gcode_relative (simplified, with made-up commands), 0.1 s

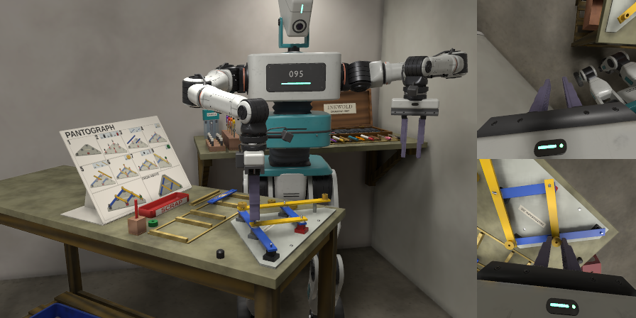R 601 -156 72, 0 0 -100, 100 0 0, 24. L 351 328 168, 0 0 -100, -32 -95 0, 31. Base. Camera 1601 -176 435, -98 -2 -22, -1 100 -2

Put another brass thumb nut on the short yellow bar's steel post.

T1 G91 G1 X0.0 Y-0.5 Z-2.5 A0.0 B0.0 C0.0 S0.0
